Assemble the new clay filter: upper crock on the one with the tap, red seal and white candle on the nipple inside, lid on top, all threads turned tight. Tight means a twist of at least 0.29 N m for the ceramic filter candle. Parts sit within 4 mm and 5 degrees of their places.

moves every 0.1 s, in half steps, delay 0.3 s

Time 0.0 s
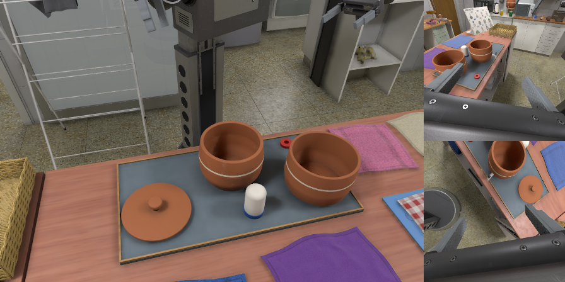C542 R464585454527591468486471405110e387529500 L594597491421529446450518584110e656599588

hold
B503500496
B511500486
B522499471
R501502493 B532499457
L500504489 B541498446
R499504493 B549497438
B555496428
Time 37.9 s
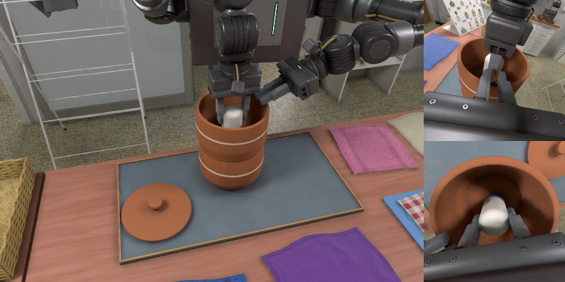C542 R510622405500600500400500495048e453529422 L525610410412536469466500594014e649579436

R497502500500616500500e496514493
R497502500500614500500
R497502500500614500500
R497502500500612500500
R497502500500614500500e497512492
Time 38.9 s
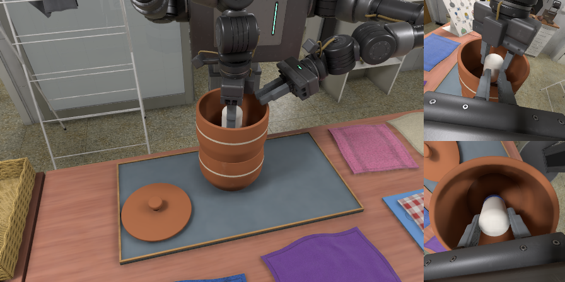C542 R510622405500600500534500594048e452535418 L525610410412536469466500594014e649579436

R497502500499570501500
R497502500499530501500
hold
hold
R499500499500500500500
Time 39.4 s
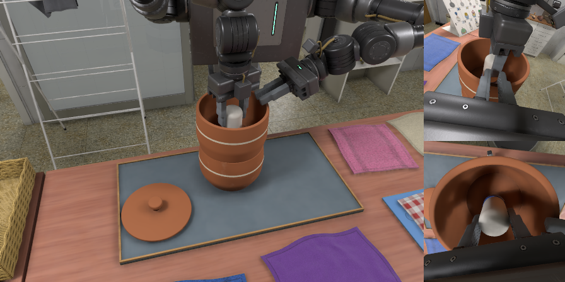C542 R510622404500600500586500550048e451537417 L525610410412536469466500594014e649579436

hold
hold
hold
R499500499500500500511
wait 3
R500500500500496500500
R500502500500462500500
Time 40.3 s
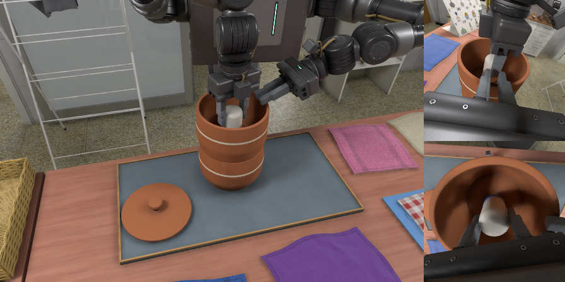C542 R510622405500600500587500549059e451537417 L525610410412536469466500594014e649579436

R500504500500418500500
R497504500500388500500e506486508
R497502500499380501500
R499500499500380500500
R500500497501380501500
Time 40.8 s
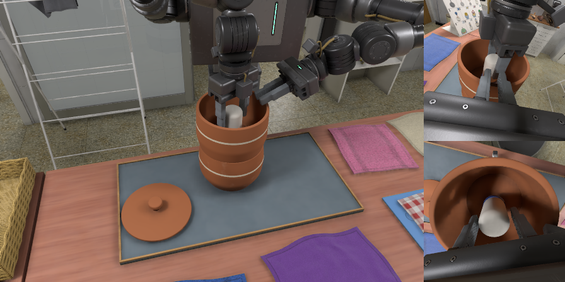C542 R510622405500600500564500577059e451535418 L525610410412536469466500594014e649579436

R500500497501382501500e508482511
R500500497500382500500
R500500500500380500500
R499502499500382500500e506484511
R499502499500382500500
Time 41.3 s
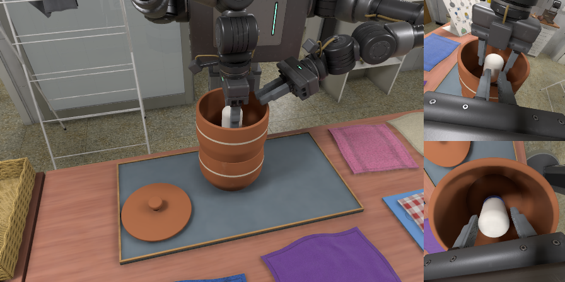C542 R510622405500600500467500594059e453531420 L525610410412536469466500594014e649579436

R500500497500382500500
R501500499500380500500e507484510
R500500497500380500500
R499500499500380500500
R499502499500382500500e508484511
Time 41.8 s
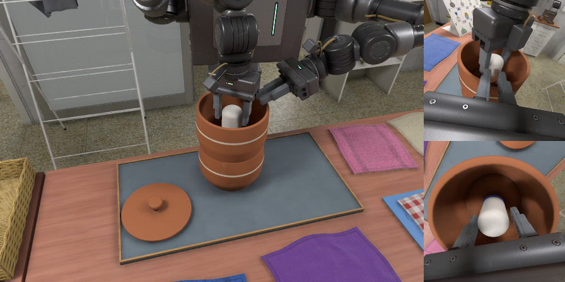C542 R510622405500600500402500521059e454528423 L525610410412536468466500594014e649579436

R499502499501382501500
R500500497501380501500
R500500497500380500500e508484514
R499500499500382500500
R499500499500378500500
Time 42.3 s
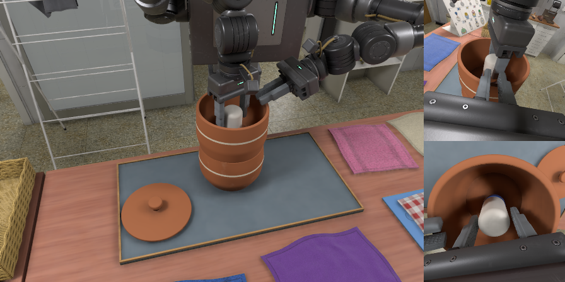C542 R510622405500600500432500427059e457524425 L525610410412536468466500594014e649579436

R500500500503380500500
R500500497501380501500e511484514
R500500497500382500500e506492506
R499502499500380500500
R499502499501380499500
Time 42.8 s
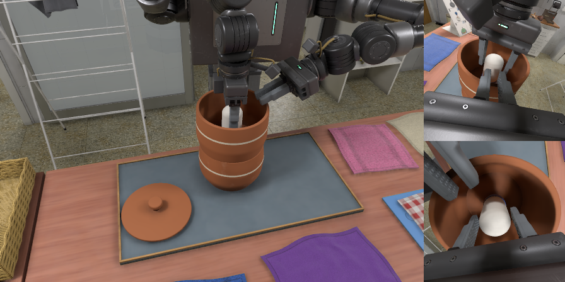C542 R510622405500600500527500404059e459520429 L525610410412536468466500594014e649579436

R499502499500380500500
R501500499500384500500
R501500499500418500500
R500500497501462501500
hold
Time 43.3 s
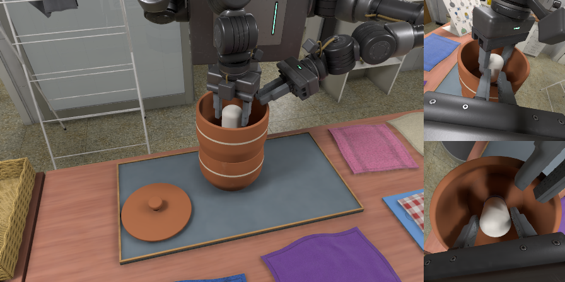C542 R510622405500600500597500474059e460518430 L525610410412536469466500594014e649579436

R499500499500500500480
hold
hold
R500502497
hold
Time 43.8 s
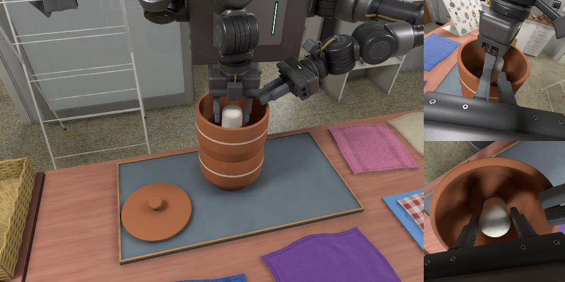C542 R510622405500600500600500500059e461518431 L525610410412536468466500594014e649579436

hold
R497502497500502500500
R497502497500536500500
R497502497500582500500
R497502497500612500500
R497502497500620500500e490514490
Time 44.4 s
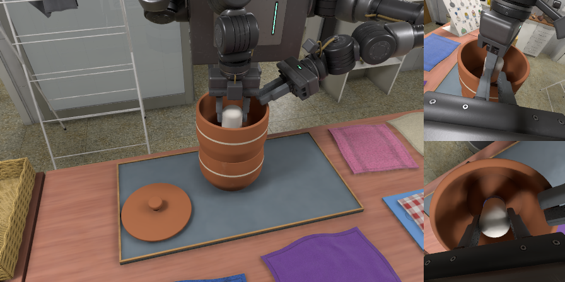C542 R510622405500600500600500498048e461518430 L525610410412536468466500594014e649579436

R497502497500620500500
R496502499500620500500
R496502499500620500500
R496502499500620500500e490512487
R496502499500622500500
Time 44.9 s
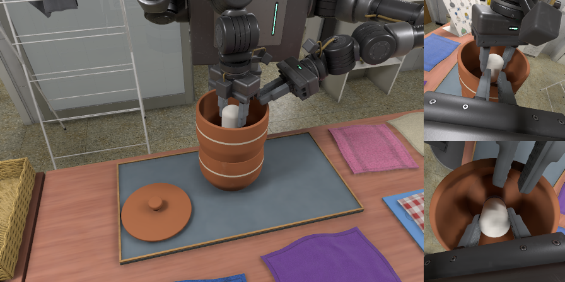C542 R510622405500600500557500418048e458522427 L525610410412536468466500594014e649579436

R494502500500620500500
R494502500500620500500
R496502501500622500500e492514491
R496502501500622500500
R496502501499620501500
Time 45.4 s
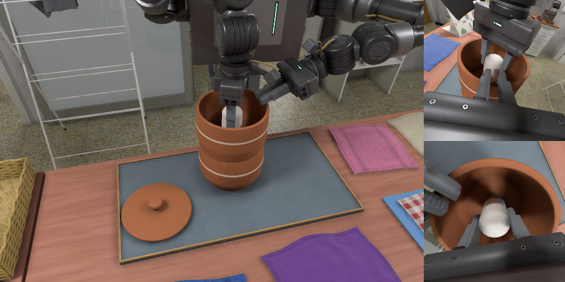C542 R510622404500600500460500408048e455526424 L525610410412536469466500594014e649579436

R497502503499618501500
R497502503499620501500e494512492
R497502503499620501500
R497502503500620500500
R497502503500620500500e496514490
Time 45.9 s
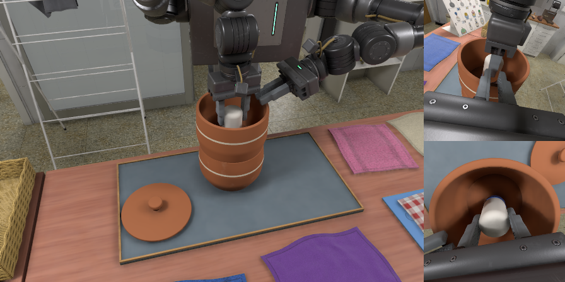C542 R510622404500600500401500487048e453530421 L525610410412536469466500594014e649579436

R499502501500620500500
R499502501500620500500
R499502501500620500500
R500502500500622500500e500512494
R500502500500620500500
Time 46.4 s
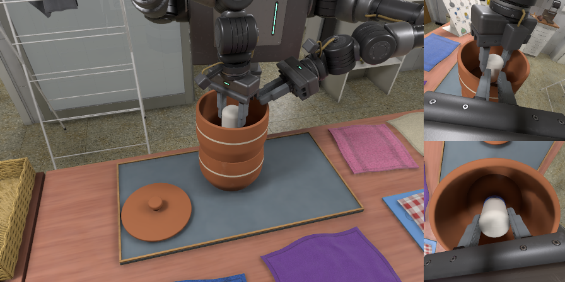C542 R510622404501600500438500578048e452534419 L525610410412536469466500594014e649579436

R500502500500618500500e504494504
R500502500500620500500
R500502500500618500500e503500500
R500502500500616500500
R499502499500582500500
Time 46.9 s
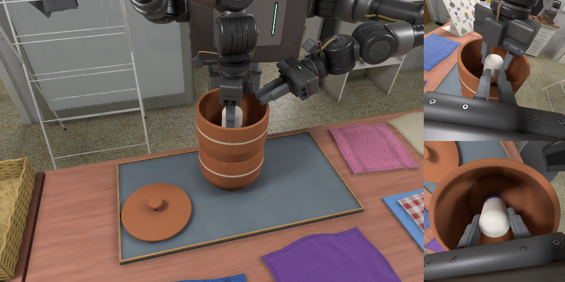C542 R510622405500600500536500593048e451535418 L525610410412536469466500594014e649579436

R499502499500538500500
hold
hold
R500502497500500500511
hold
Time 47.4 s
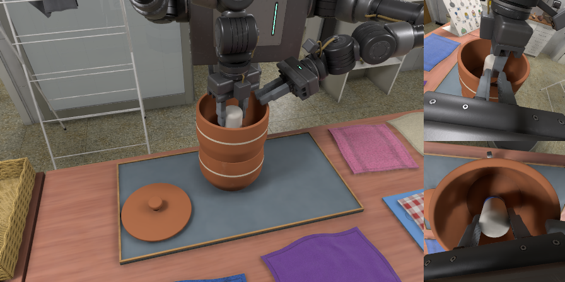C542 R510622405500600500586500550048e451537417 L525610410412536469466500594014e649579436

hold
hold
R499500499500498500500
R499500499500464500500
R499500499500420500500
R499502499500390500500e507482510
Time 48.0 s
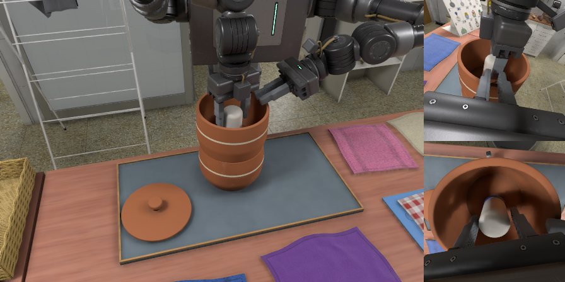C542 R510623405500600500586500550059e451537417 L525610410412536469466500594014e649579436

R500502497500380500500
R500500497500380500500
R501500499500380500500
R500500500500382500500e508482511
R499500499500382500500
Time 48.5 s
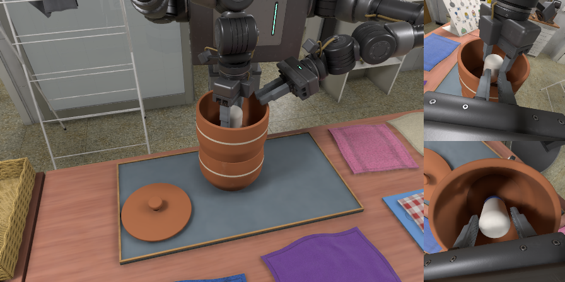C542 R510623405500600500528500596059e452533419 L525610410412536468466500594014e649579436

R499500499500382500500
R499502499500382500500
R500502497500380500500e510482513
R500500497500380500500
R499500499500380500500
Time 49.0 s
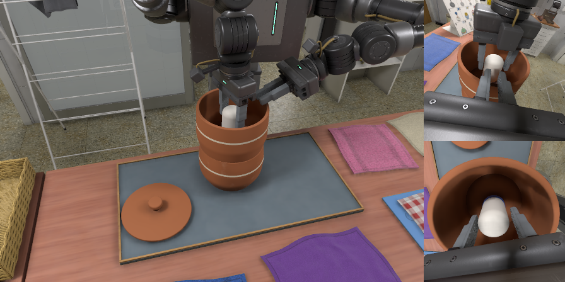C542 R510623405500600500432500574059e453530421 L525610410412536468466500594014e649579436

R499500499500380500500
R500500497500382500500e510482513
R500500497500380500500
R499500499500382500500
R499502499500382500500e510484513
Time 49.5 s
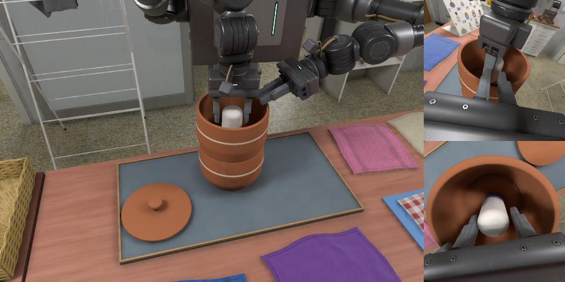C542 R510623405500600500402500480059e455526424 L525610410412536468466500594014e649579436

R499502499500382500500
R499500499500380500500
R500500500500380500500
R500500497500380500500e514484514
R500500497501380501500e506494506
